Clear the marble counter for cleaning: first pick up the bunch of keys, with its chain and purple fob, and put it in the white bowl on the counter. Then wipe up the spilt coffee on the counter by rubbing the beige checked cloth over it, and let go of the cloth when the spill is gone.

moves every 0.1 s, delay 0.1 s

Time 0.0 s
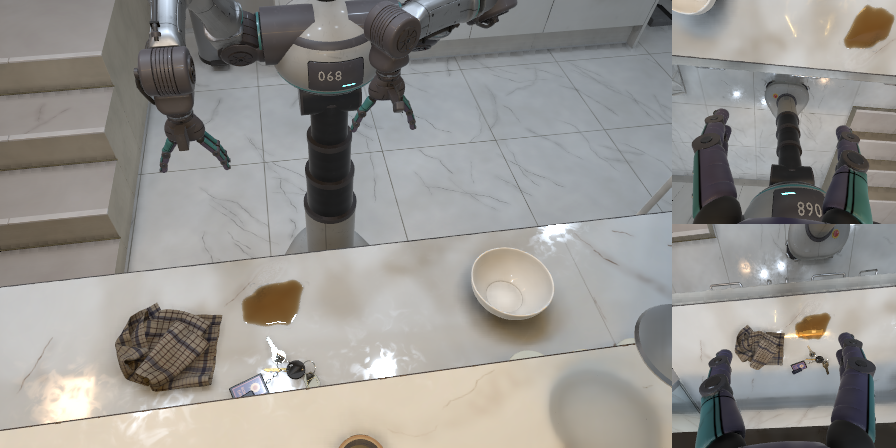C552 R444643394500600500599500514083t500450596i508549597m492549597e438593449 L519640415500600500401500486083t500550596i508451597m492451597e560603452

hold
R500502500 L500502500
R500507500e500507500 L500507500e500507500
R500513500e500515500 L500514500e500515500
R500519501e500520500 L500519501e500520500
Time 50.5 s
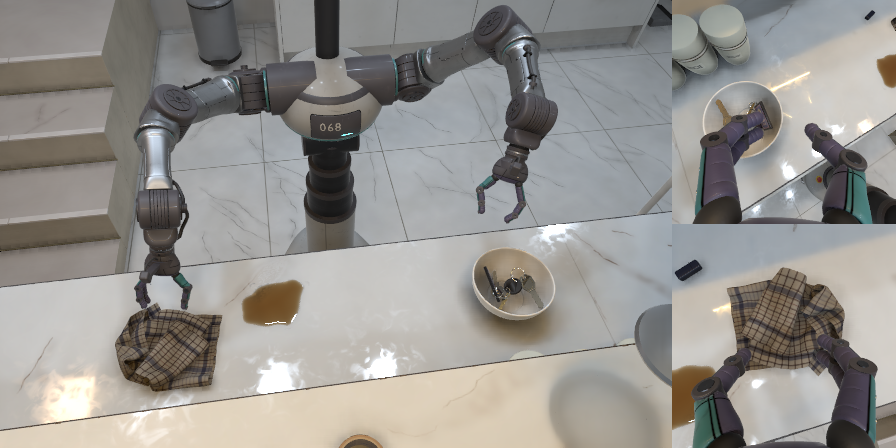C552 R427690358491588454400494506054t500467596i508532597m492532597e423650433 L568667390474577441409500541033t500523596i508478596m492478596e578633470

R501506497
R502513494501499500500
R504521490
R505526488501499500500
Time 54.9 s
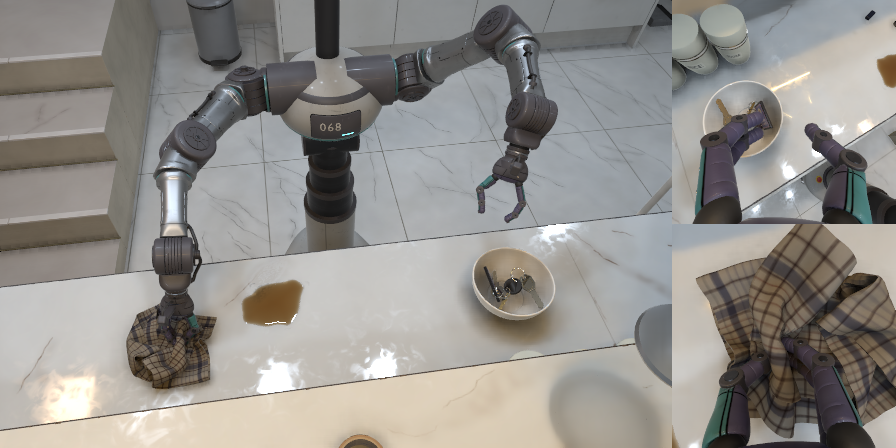C552 R429712352492589456400494504002t500490597i508502598m492503597e430665426 L568667390474577441409500541033t500523596i508478596m492478596e578633471

hold
hold
hold
hold
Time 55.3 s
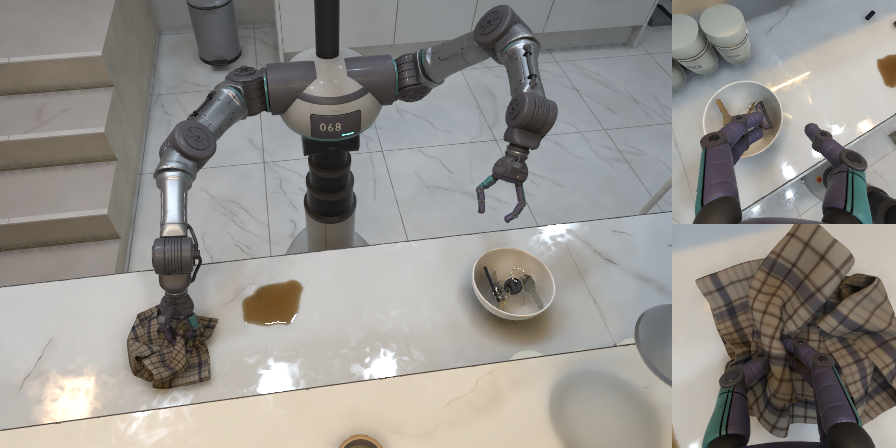C552 R429712352492589456400494504001t500490597i508502598m492503597e430665426 L568667390474577441409500541033t500523596i508478596m492478596e578633471

hold
hold
hold
hold
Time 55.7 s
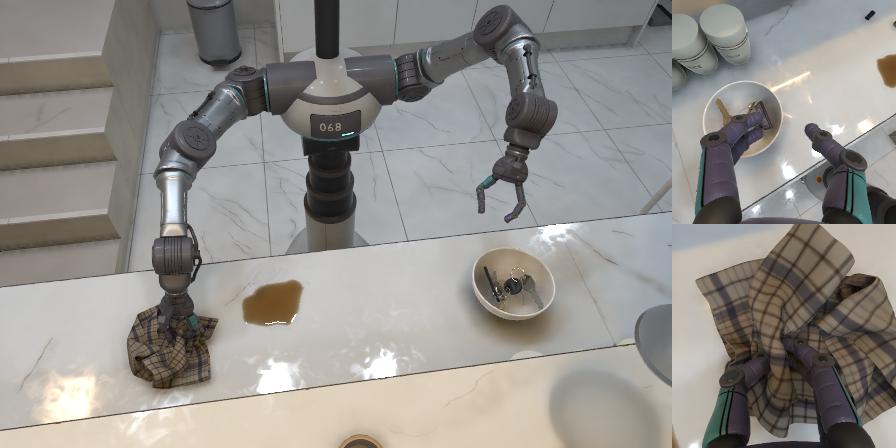C552 R429712352492589456400494504001t500490597i508502598m492503597e430665426 L568667390474577441409500541033t500523596i508478596m492478596e578633471

hold
hold
hold
hold
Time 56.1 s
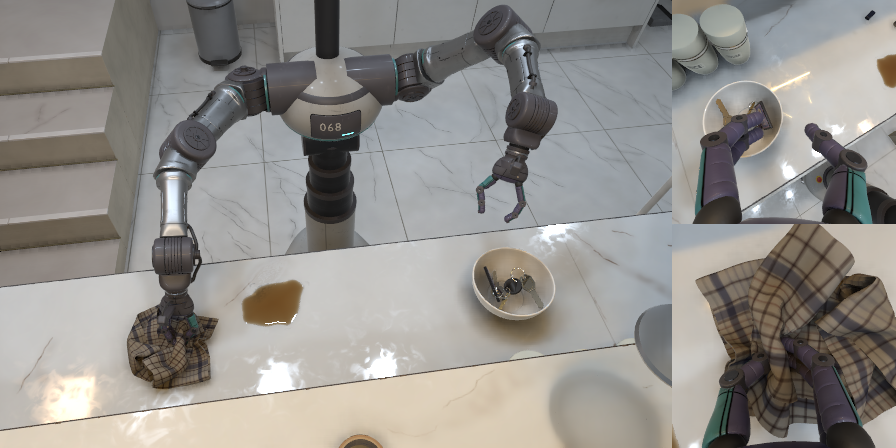C552 R429712352492589456400494504001t500490597i508502598m492503597e430665426 L568667390474577441409500541033t500523596i508478596m492478596e578633471

hold
hold
hold
hold
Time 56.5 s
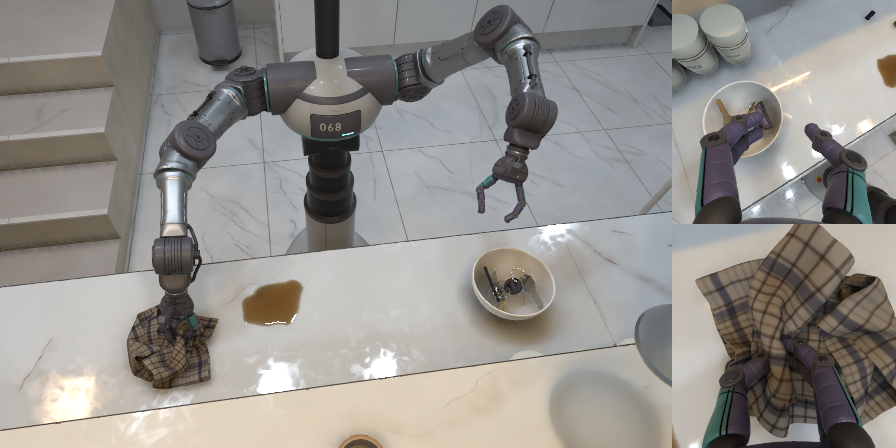C552 R429712352492589456400494504001t500490597i508502598m492503597e430665426 L568667390474577441409500541033t500523596i508478596m492478596e578633471

hold
hold
hold
hold
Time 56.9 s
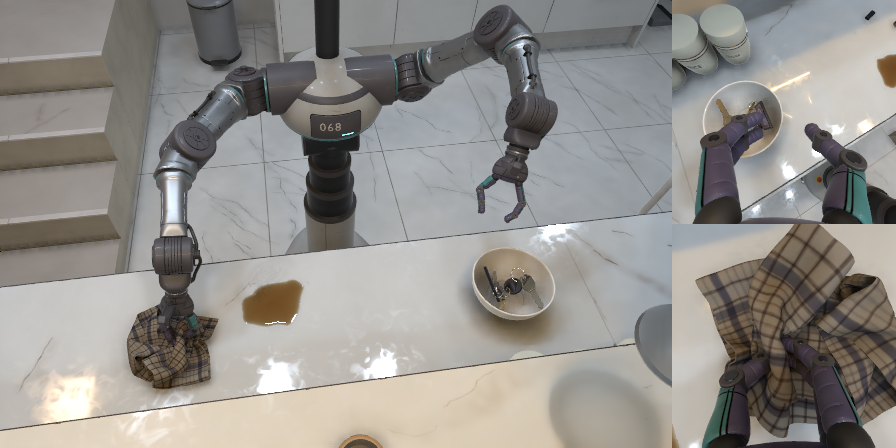C552 R429712352492589456400494504001t500490597i508502598m492503597e430665426 L568667390474577441409500541033t500523596i508478596m492478596e578633471

hold
hold
hold
hold
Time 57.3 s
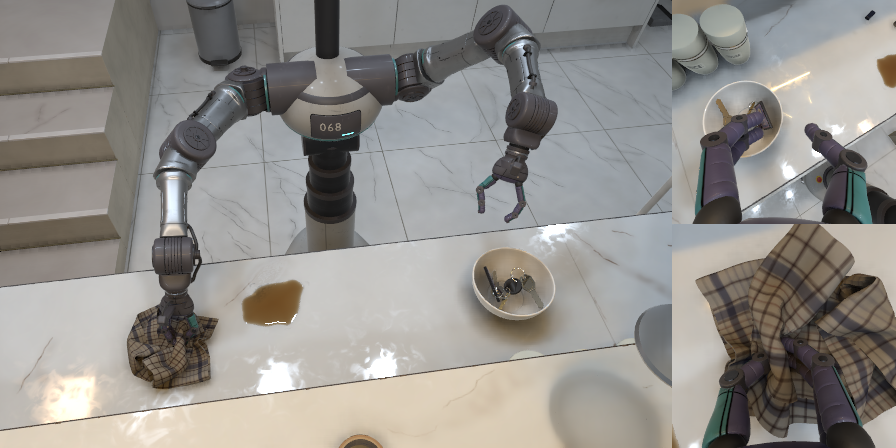C552 R429712352492589456400494504001t500490597i508502598m492503597e430665426 L568667390474577441409500541033t500523596i508478596m492478596e578633471

hold
hold
hold
hold
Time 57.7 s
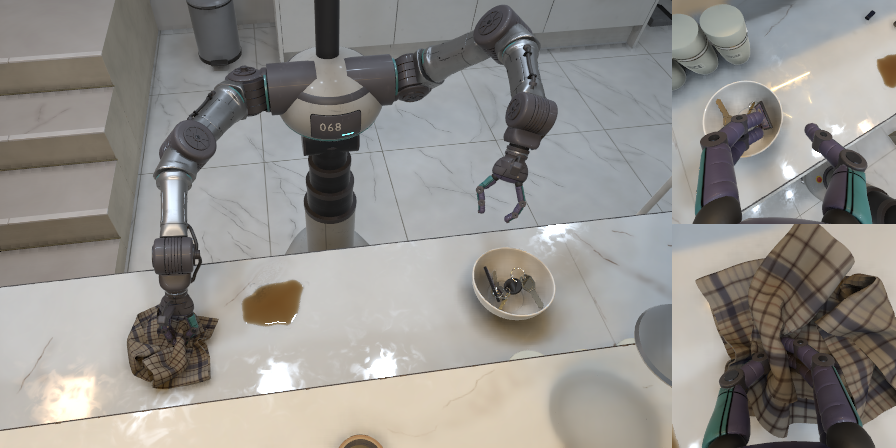C552 R429712352492589456400494504001t500490597i508502598m492503597e430665426 L568667390474577441409500541033t500523596i508478596m492478596e578633471

hold
hold
hold
hold
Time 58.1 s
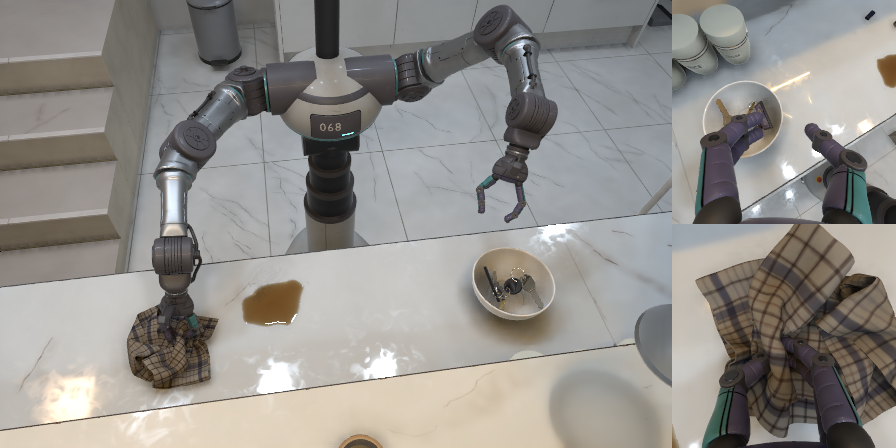C552 R429712352492589456400494504001t500490597i508502598m492503597e430665426 L568667390474577441409500541033t500523596i508478596m492478596e578633471

hold
hold
hold
hold
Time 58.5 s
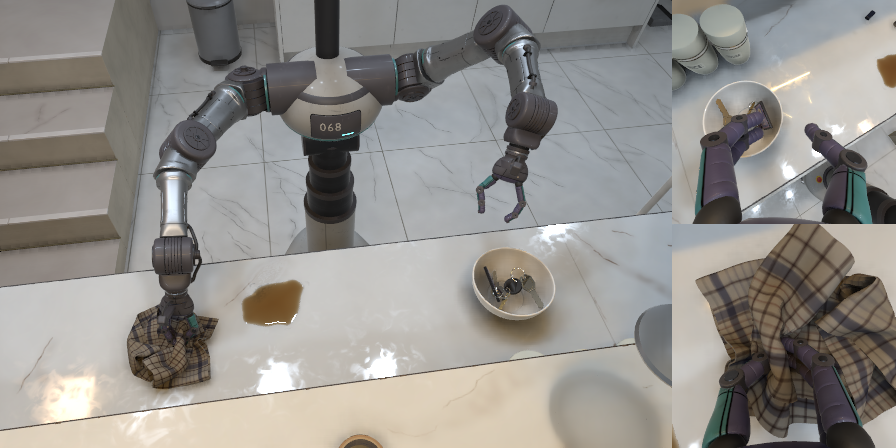C552 R429712352492589456400494504001t500490597i508502598m492503597e430665426 L568667390474577441409500541033t500523596i508478596m492478596e578633471

hold
hold
hold
hold
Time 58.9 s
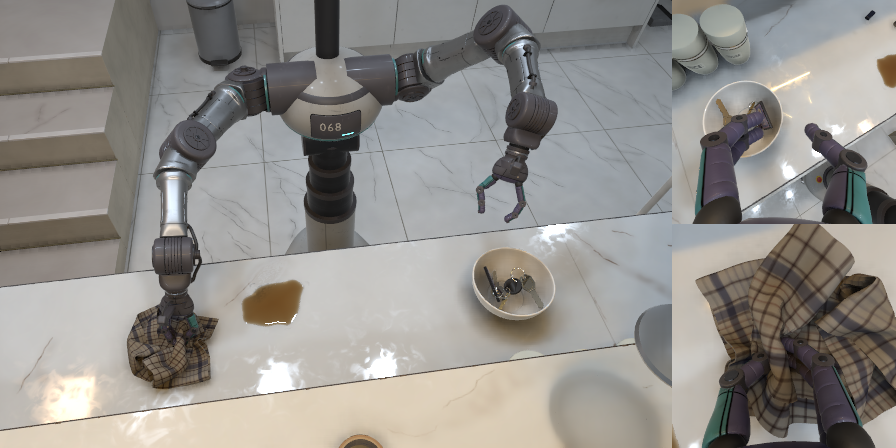C552 R429712352492589456400494504001t500490597i508502598m492503597e430665426 L568667390474577441409500541033t500523596i508478596m492478596e578633471

hold
hold
R501501501
R507501505501498500500
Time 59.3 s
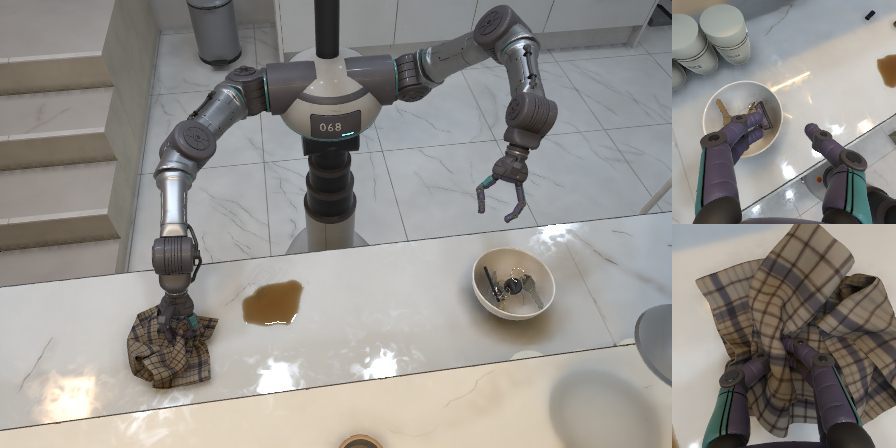C552 R429712352492589456400494504001t500490596i508502598m492503597e430664426 L568667390474577441409500541033t500523596i508478596m492478596e578633471

R514501510501496500500
R523501518500494500500
R532501525501492500500
R538501529501491499500
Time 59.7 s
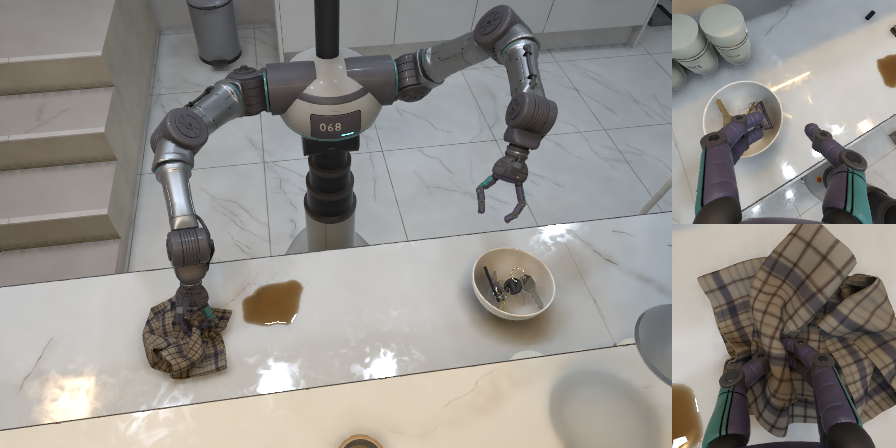C552 R439712359496590456400493495001t500490596i508502598m492503597e426657429 L568667390474577441409500541033t500523596i508478596m492478596e578633471

R540501530501490499500
R541501531501490500500
R541501530501490500500
R540501525501490500500
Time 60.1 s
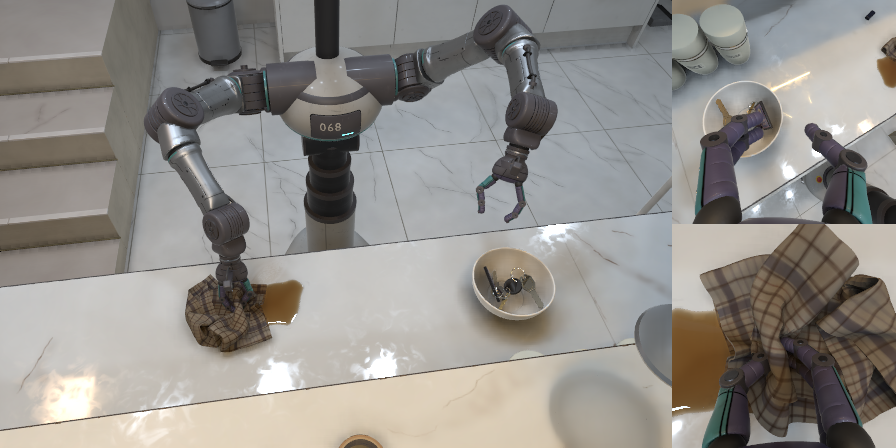C552 R457712372503590457402494481001t500490596i508502597m492503597e427649432 L568667390474577441409500541033t500523596i508478596m492478596e578633470

R538501520500490500500
R537501514500490499500
R536501509501490499500
R535501507501491500500
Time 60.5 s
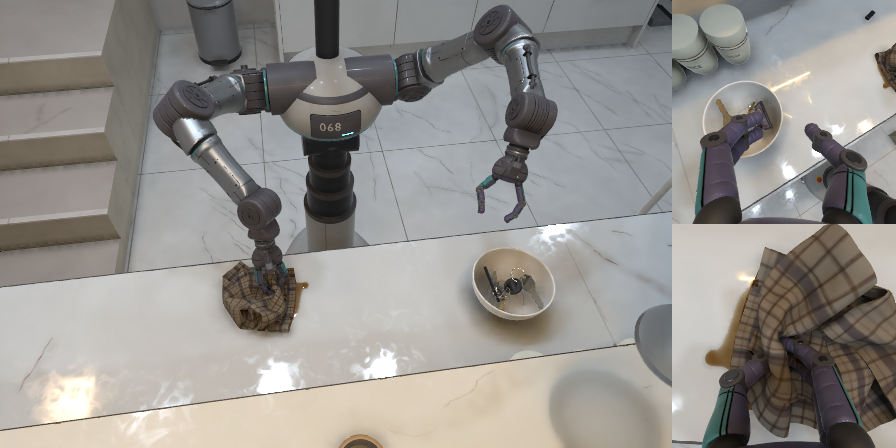C552 R473712378509590458406494467001t500490596i508502597m492503597e433647430 L568667390474577441409500541033t500523596i508478596m492478596e578633470

R534501506500491500500
R534501505500491500500
R534501504500491500500
R533501499500492500500
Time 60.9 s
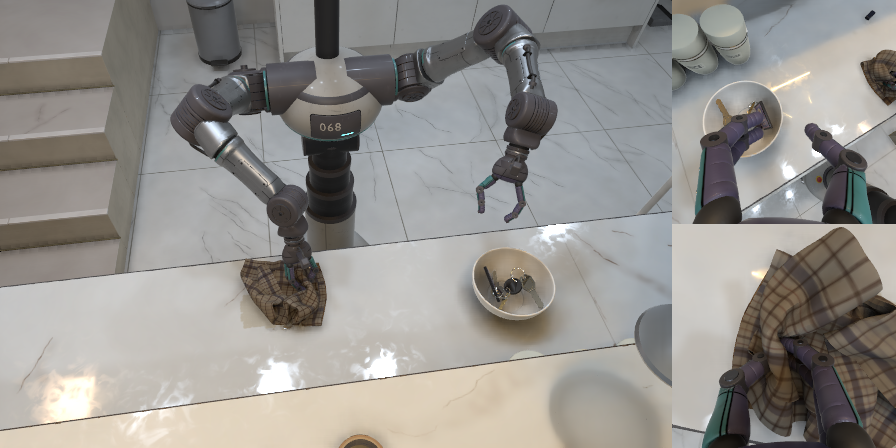C552 R487712381514590459411494455001t500490596i508502597m492503597e442647428 L568667390474577441409500541033t500523596i508478596m492478596e578633471

R529501492500493499500
R512501485500498499500
R492501480500504500500
R478502483500507500500
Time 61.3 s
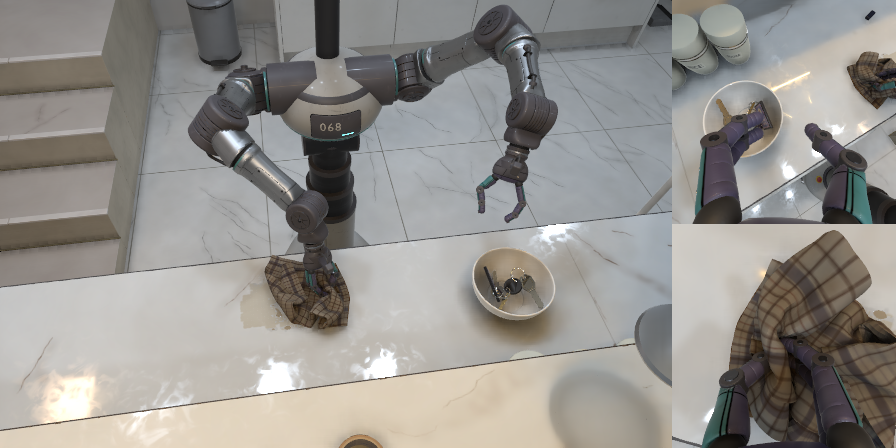C552 R492712375516590460412494452001t500490596i508502597m492502597e446652426 L568667390474577441409500541033t500523596i508478596m492478596e578633471

R470501490500508500500
R466501494500508500500
R465502495500508500500
R465501495500509500500
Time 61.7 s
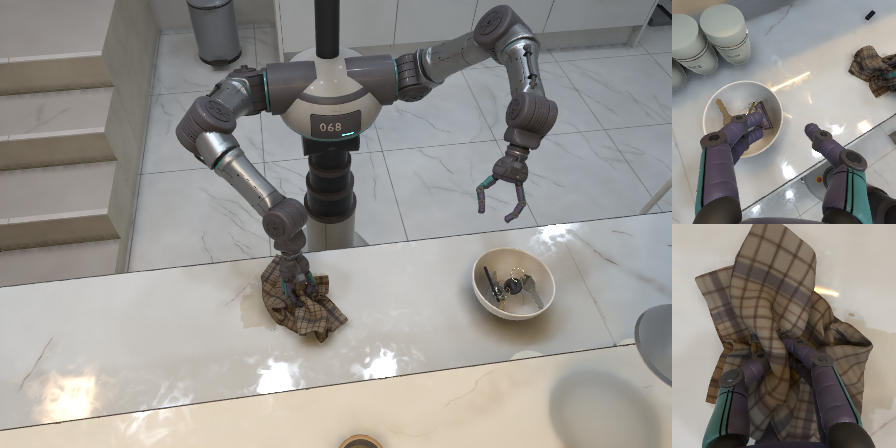C552 R479712372511590458407495463001t500490596i508502597m492502597e439652427 L568667390474577441409500541033t500523596i508478596m492478596e578633471

R466501496500509501500
R468502503500507501500
R472502512500506500500
R483501522
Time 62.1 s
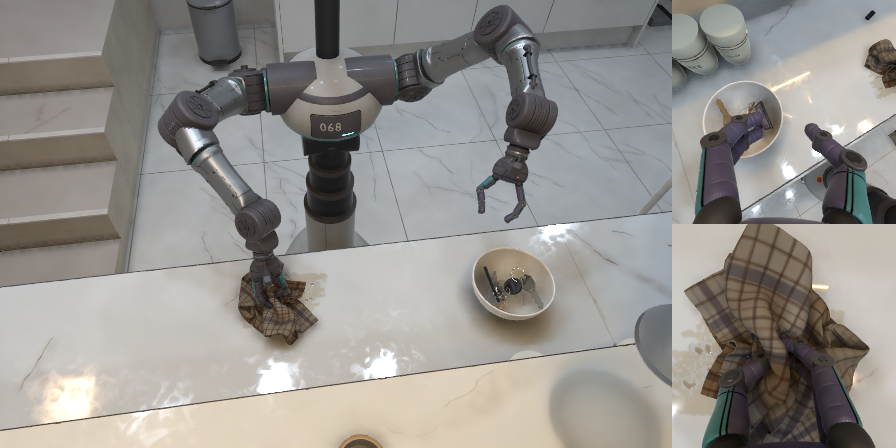C552 R466712373506590457404494474001t500490596i508502597m492502597e430650430 L568667390474577441409500541033t500523596i508478596m492478596e578633470

R496501528500500500500
R511501524501496500500
R523502517501493500500
R530501511500491500500
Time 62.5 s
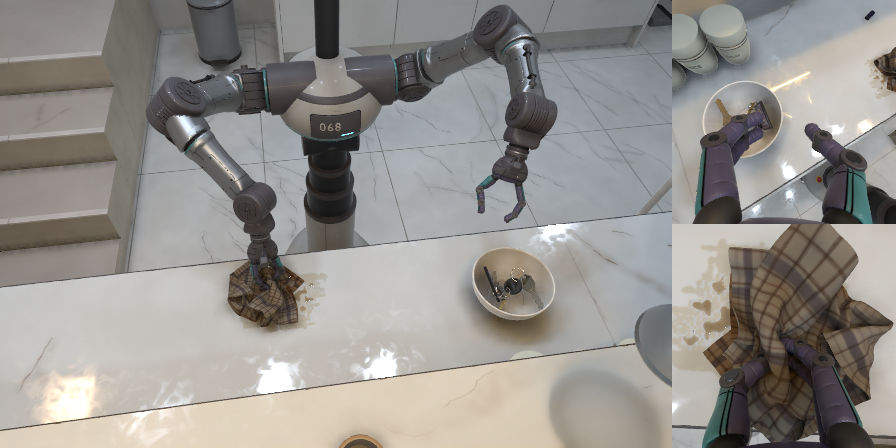C552 R469712383508590458405494469001t500490596i508502597m492502597e429646433 L568667390474577441409500541033t500523596i508478596m492478596e578633470

R533501507500491500500
R534501505501491500500
R534501505501490500500
R534501503500490500500
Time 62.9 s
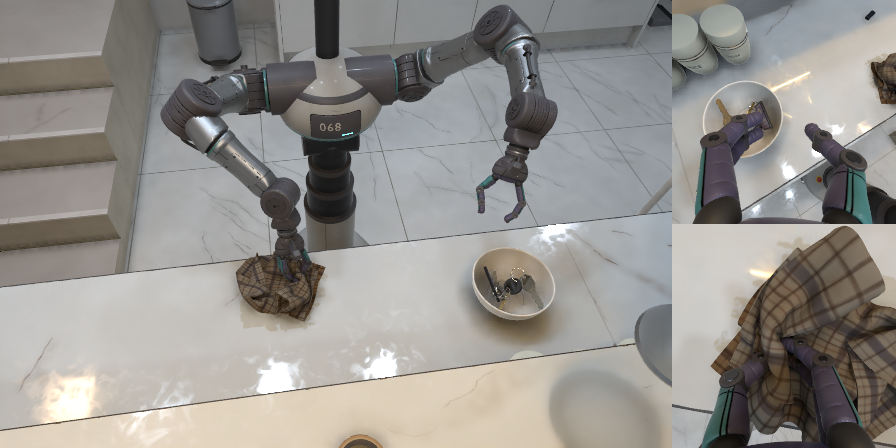C552 R483712385514590460410494456001t500490596i508502597m492502597e437646430 L568667390474577441409500541033t500523596i508478596m492478596e578633471

R533502502499491500500
R526501496499494500500
R516501490500497499500
R508501492
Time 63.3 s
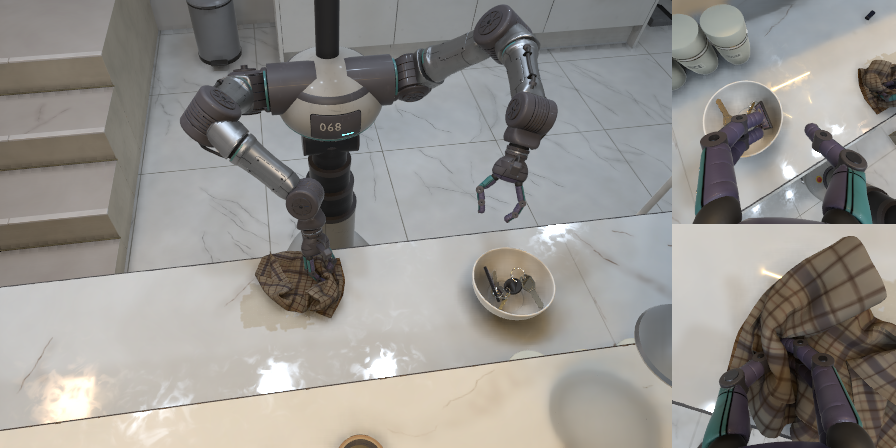C552 R494712384518590460415494448000t500490596i508502597m492502597e445648427 L568667390474577441409500541033t500523596i508478596m492478596e578633471

R503501497
hold
hold
hold
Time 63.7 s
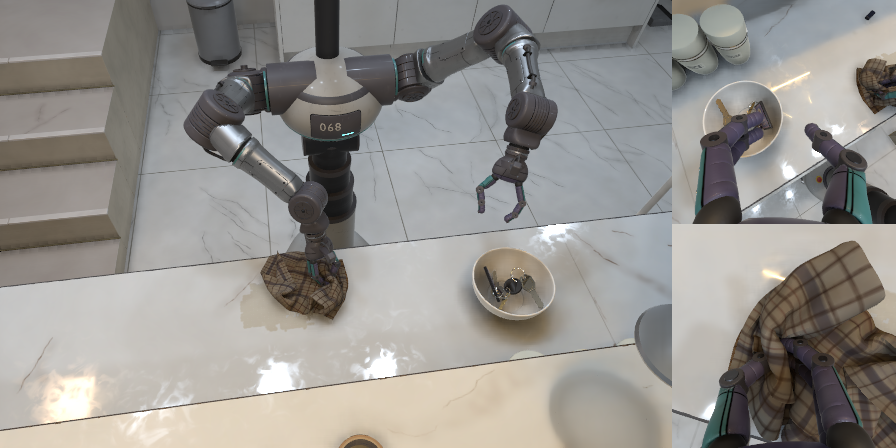C552 R495712383518590460415494448000t500490596i508502597m492502597e445649427 L568667390474577441409500541033t500523596i508478596m492478596e578633471

hold
R500501498
R497501492500501500500
R492501486500504500500
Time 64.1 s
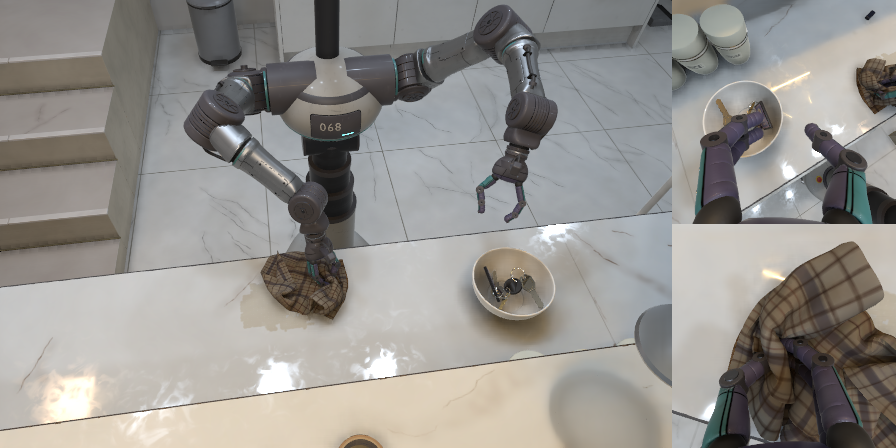C552 R494712382518590460415494448000t500490596i508502597m492502597e445649427 L568667390474577441409500541033t500523596i508478596m492478596e578633471

R481501487500506500500
R470501490500508500500
R465501493500509501500
R464502495500510501500
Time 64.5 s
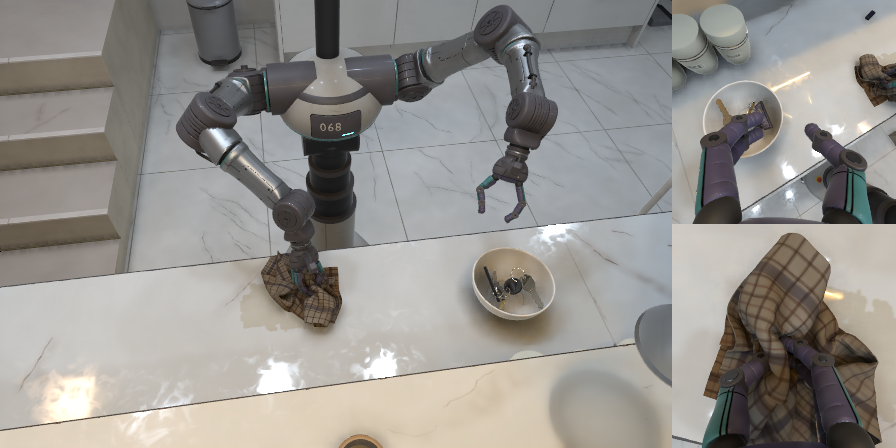C552 R483712377513590459409494458000t500490596i508502597m492502597e439650427 L568667390474577441409500541033t500523596i508478596m492478596e578633471

R465501495500509500500
R464501496500509500500
R465502501500509500500
R469502509500508500500
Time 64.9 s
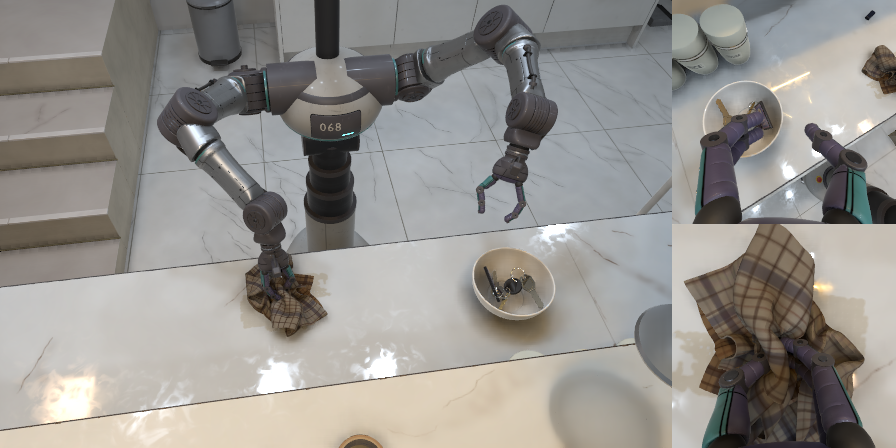C552 R468712376508590457404494471000t500490596i508502597m492502597e430649430 L568667390474577441409500541033t500523596i508478596m492478596e578633470

R480502520
R493501528500500501500
R510501526500496501500
R524502519501493500500
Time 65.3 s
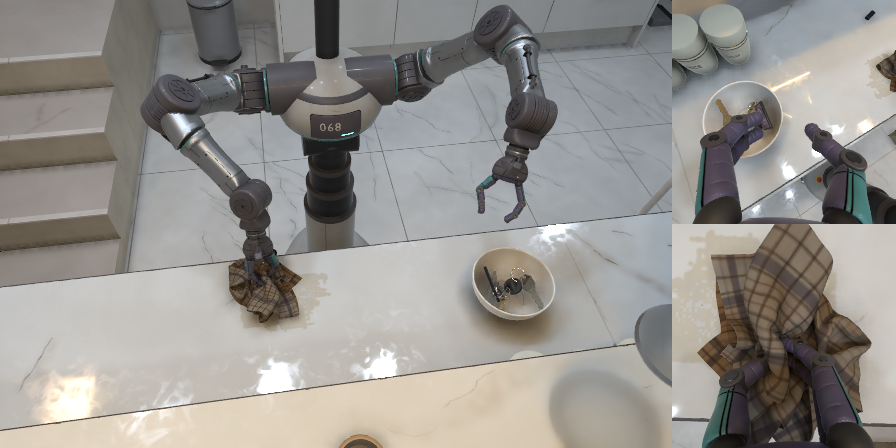C552 R465712386507590456404494472000t500490596i508502597m492502597e425645435 L568667390474577441409500541033t500523596i508478596m492478596e578633470

R531501512501491500500
R534501508501490500500
R535501506500489500500
R535501505500489500500
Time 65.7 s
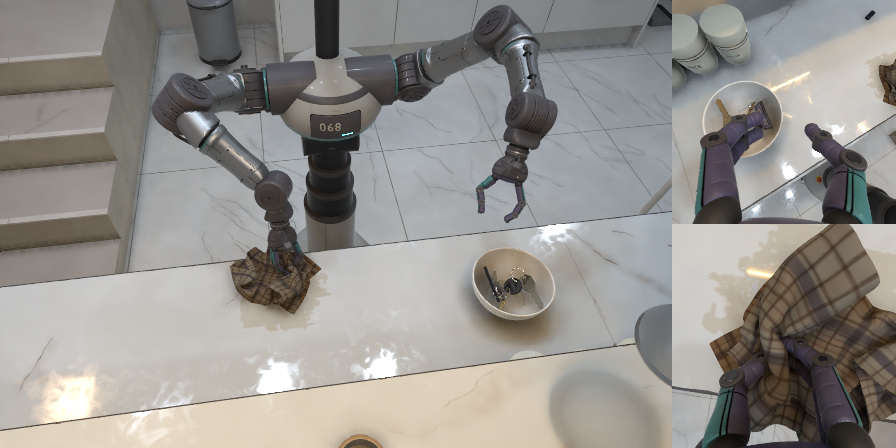C552 R479712390513590458409493458000t500490596i508502597m492502597e433644432 L568667390474577441409500541033t500523596i508478596m492478596e578633471

R536501503500490500500
R533501500500491499500
R517501491500496499500
R498501483500502500500
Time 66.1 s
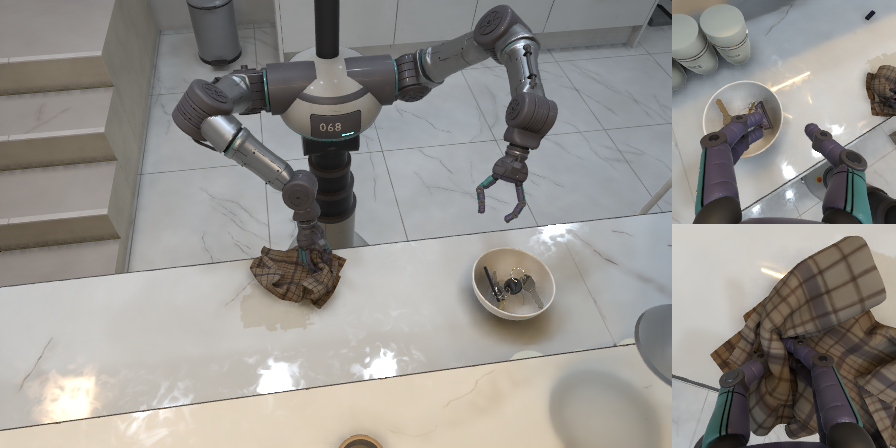C552 R491712389518590460415494448000t500490596i508502597m492502597e441646429 L568667390474577441409500541033t500523596i508478596m492478596e578633471

R482501484500506500500
R471501489500509500500
R466501493500510500500
R464501494500510500500
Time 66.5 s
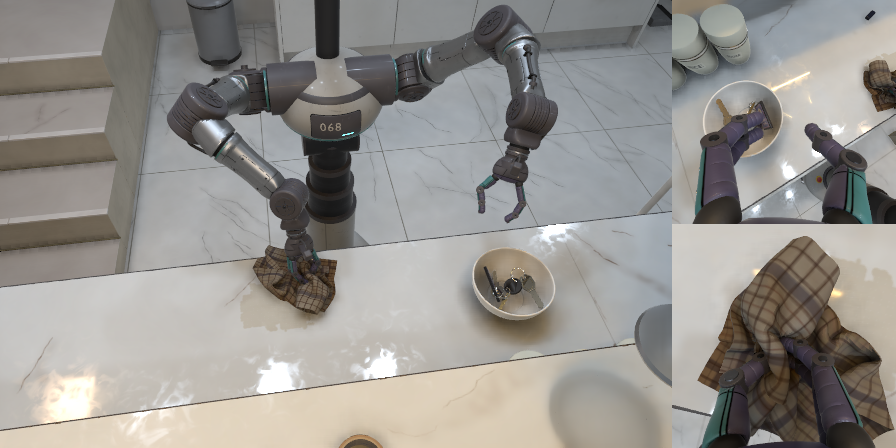C552 R481712384513590458409494459000t500490596i508502597m492502597e435647430 L568667390474577441409500541033t500523596i508478596m492478596e578633471

R464501493500510500500
R464501491500510500500
R461501487500510500500
R459501483500511501500
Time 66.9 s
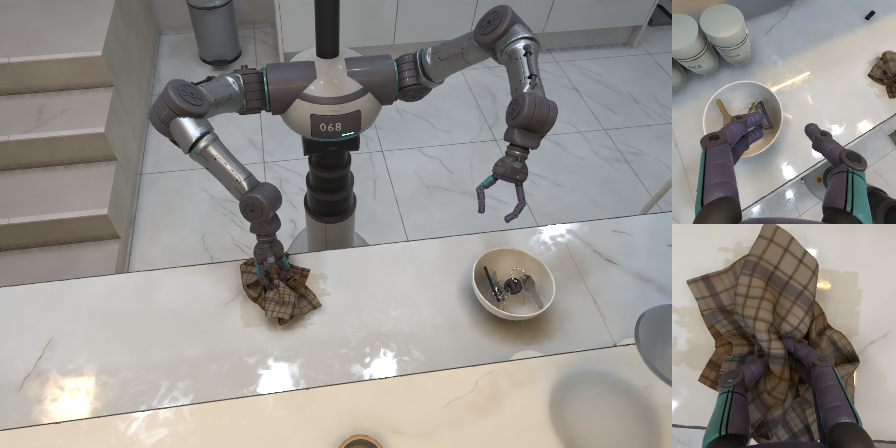C552 R465712380507590457404494473000t500490596i508502597m492502597e427648433 L568667390474577441409500541033t500523596i508478596m492478596e578633470

R458501477500511501500
R458501471500510500500
R457501468500510500500
R457501467500511500500
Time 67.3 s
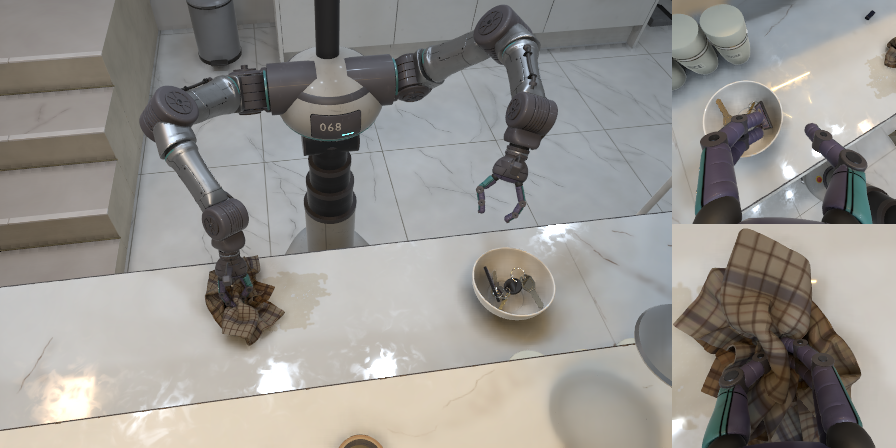C552 R447712368500590457401494488000t500490596i508502597m492502597e423653432 L568667390474577441409500541033t500523596i508478596m492478596e578633471

R459502467500511500500
R462502470500509501500
R470501477499507501500
R480501485499505500500
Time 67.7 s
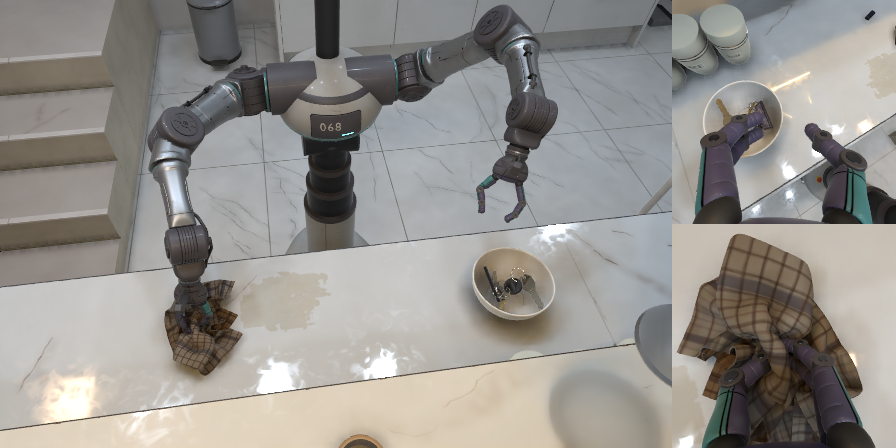C552 R432712356494590457400494502000t500490596i508502597m492502597e426661428 L568667390474577441409500541033t500523596i508478596m492478596e578633471

R489502492
hold
hold
hold
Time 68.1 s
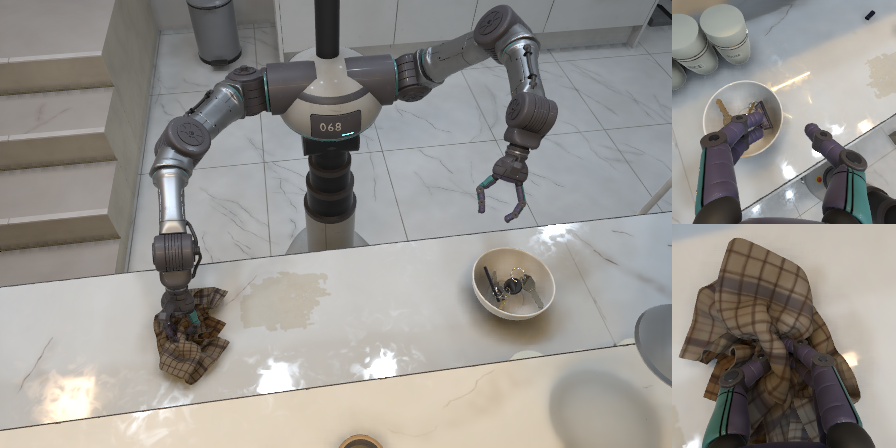C552 R429712354493590457400494504000t500490596i508502597m492502597e427663427 L568667390474577441409500541033t500523596i508478596m492478596e578633471

hold
R499501500t500523484i500482488m500483489
Rt500506496i500501498m500502498
R499500500t500484500i500522500m500521501
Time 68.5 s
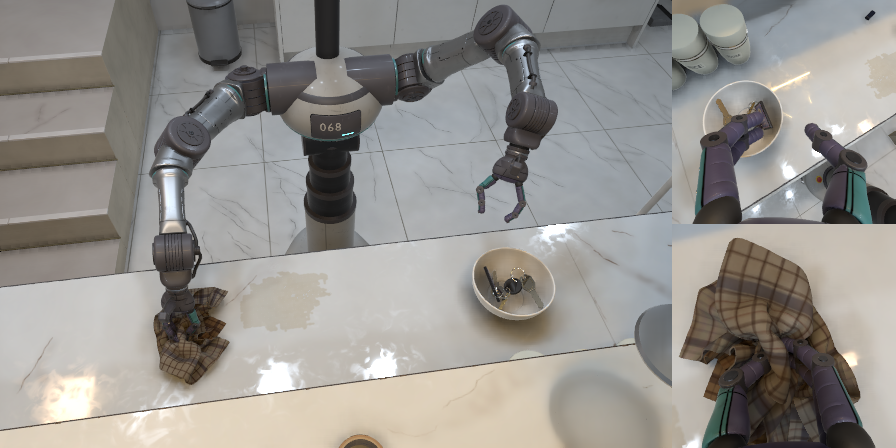C552 R429712354493590457400494504002t500490596i508503597m492503597e427663427 L568667390474577441409500541033t500523596i508478596m492478596e578633471

R499499500t500478500i500526500m500525501
R499498500t500475500i500526499m500526500
R500498500t500481498i500515498m500521497
R500497500t500487498i500507499m500516497
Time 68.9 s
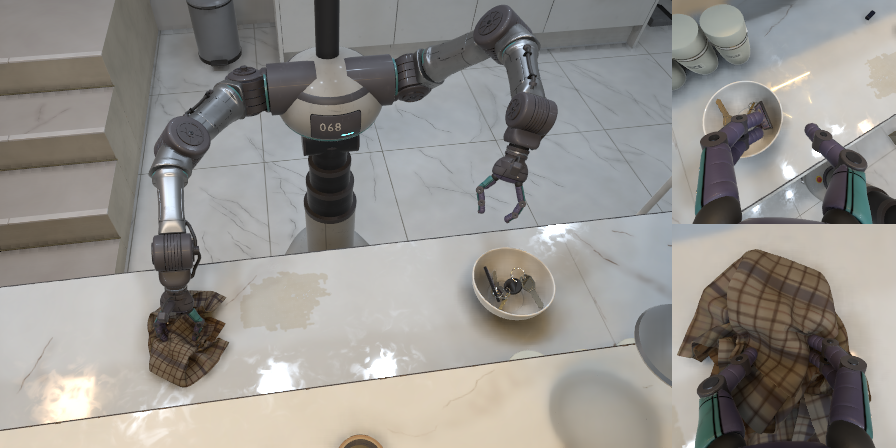C552 R429711354493590457400494504052t500466596i508529597m492529597e427663427 L568667390474577442409500541033t500523596i508478596m492478596e578633471

R500496500t500496500
R500495500t500504501m500502500
R500494500t500506501m500496501
R501489502t500506500i500499500
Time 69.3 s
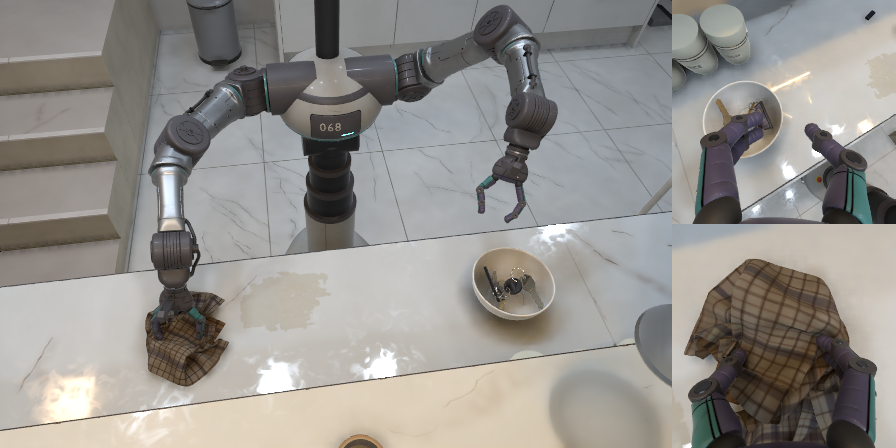C552 R429709354493590457400494504057t500465596i508531597m492536596e427662427 L568667390474577442409500541033t500523596i508478596m492478596e578633471

R501484505t500508500i500495500m500493501
R501481507t500512500i500491500m500491501
R501478508t500499500i500501500m500499500
R501472512m500501500
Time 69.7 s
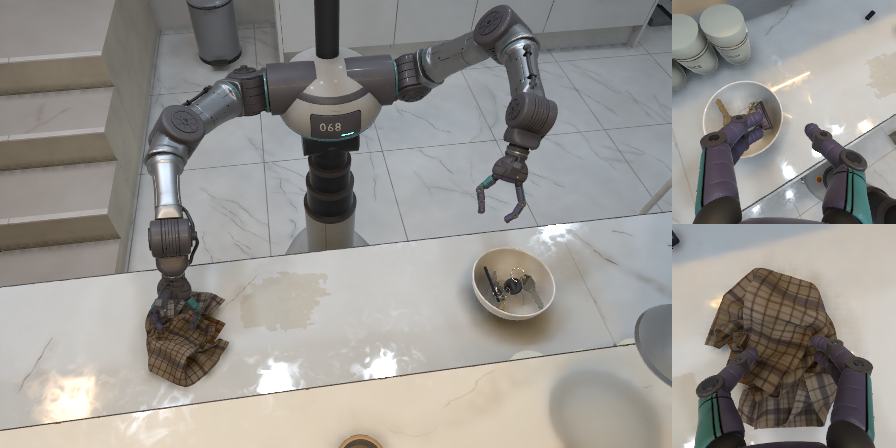C552 R429701356493590457400494504042t500474596i508526597m492529597e425657430 L568667390474577442409500541033t500523596i508478596m492478596e578633471

R502466515t500494500
R503462517
R503462517
R502470514
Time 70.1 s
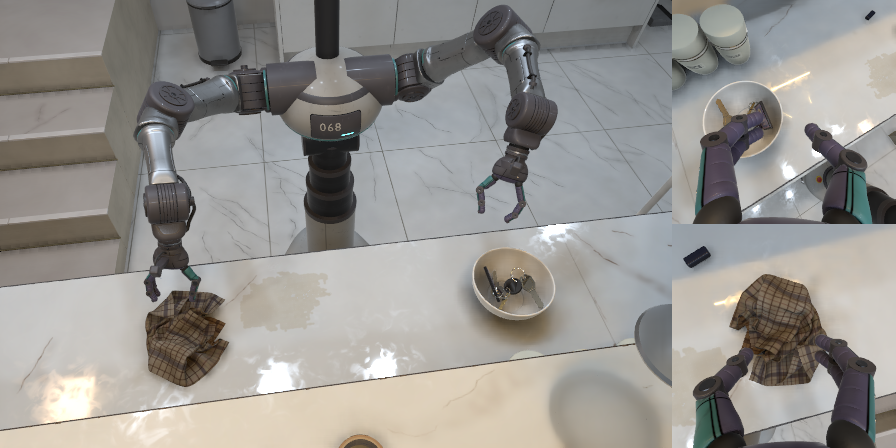C552 R430685363493590456400494504051t500468596i508531597m492531597e421648436 L568667390474577442409500541033t500523596i508478596m492478596e578633471

R502479510
R501489505
R500497502
hold
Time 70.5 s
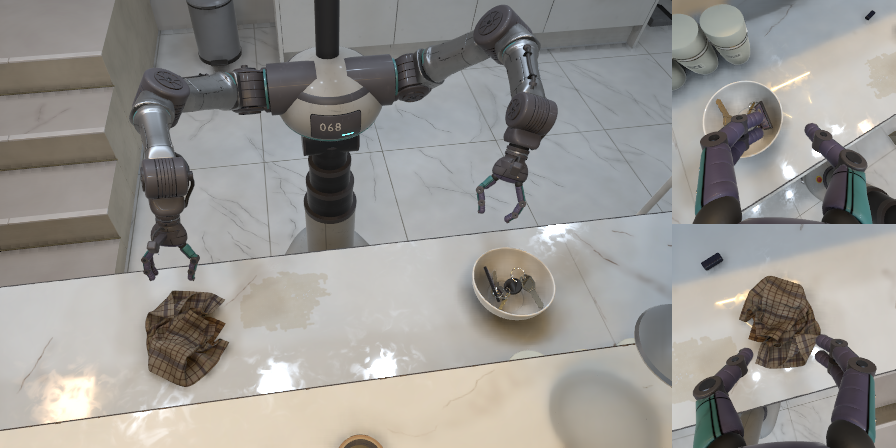C552 R431680366493590457400494504051t500468596i508531597m492531597e420645438 L568667390474577442409500541033t500523596i508478596m492478596e578633471

hold
hold
hold
hold
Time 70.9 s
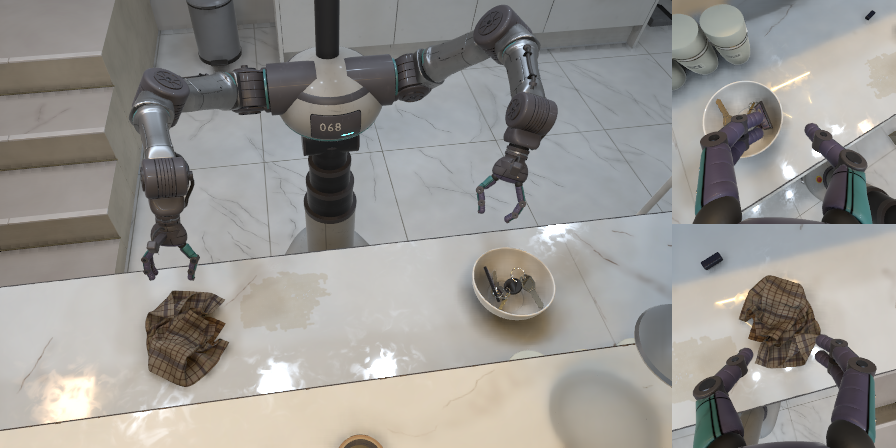C552 R431680366493590457400494504051t500468596i508531597m492531597e420645438 L568667390474577442409500541033t500523596i508478596m492478596e578633471

hold
hold
hold
hold
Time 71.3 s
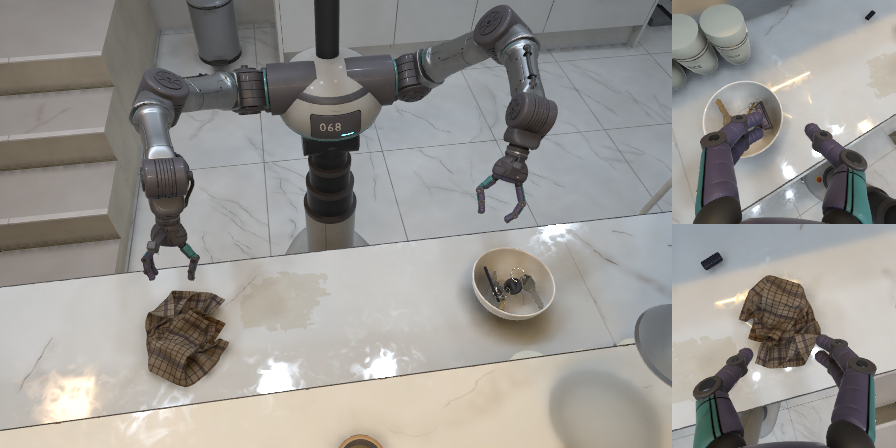C552 R431680366493590457400494504051t500468596i508531597m492531597e420645438 L568667390474577442409500541033t500523596i508478596m492478596e578633471

hold
hold
hold
hold
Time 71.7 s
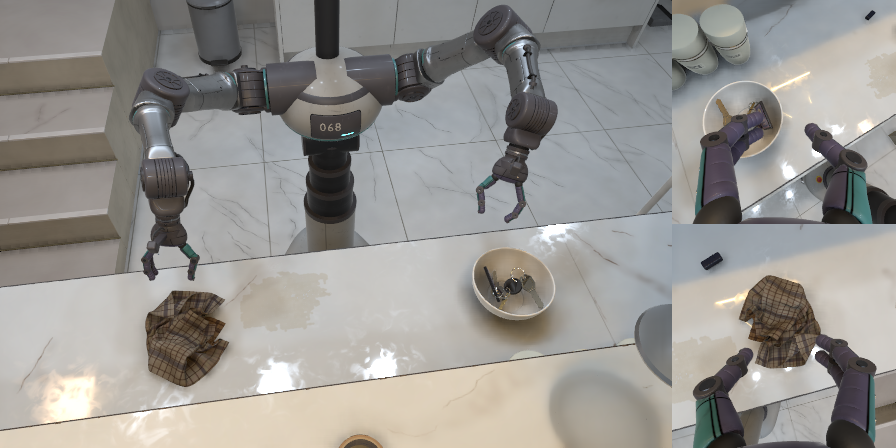C552 R431680366493590457400494504051t500468596i508531597m492531597e420645438 L568667390474577442409500541033t500523596i508478596m492478596e578633471

hold
